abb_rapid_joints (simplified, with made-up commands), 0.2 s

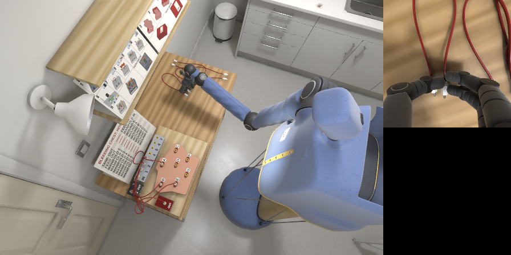R joints 16 4 16 91 -3 -101 104, 776 -440 846, 10 -3 -99, -46 -89 -2, 1, tips 0 -15 159, 15 5 160, -15 10 161. Torso joints 915. Base. Camera 389 439 2438, 14 -35 -93, -93 -37 0
MoveAbsJ [16.2,4.4,16.1,90.6,-2.9,-101.3,103.6], v10, fine, tool0;
g_MoveTo 0.6;
Set_thumb [0.0,-15.5,158.7];
Set_index [15.2,4.9,160.0];
Set_middle [-15.2,10.4,160.5];
Set_torso [915.2];
Set_base [0.0,0.0,0.0];

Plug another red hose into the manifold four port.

MoveAbsJ [16.5,4.4,15.7,91.9,-2.7,-102.9,103.6], v100, fine, tool0;
g_MoveTo 0.0;
Set_thumb [0.0,-9.6,155.5];
Set_index [15.2,1.0,157.5];
Set_middle [-15.2,5.2,157.9];
Set_base [0.0,0.1,0.0];
